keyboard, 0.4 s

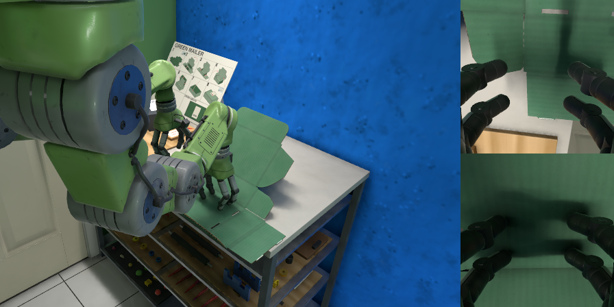R -3 622 836, 0 100 1, -73 0 69, 52, tips 18 -34 146, 18 34 146, -18 34 146, -18 -34 146. L -148 565 999, 12 99 3, -68 10 -73, 53, tips 18 34 147, 18 -34 146, -18 -34 146, -18 34 147. Base. Camera 1459, 3 49 87, 100 -6 0

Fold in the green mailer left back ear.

R> z10 L> d15 f37 w37 k4 j3 x1
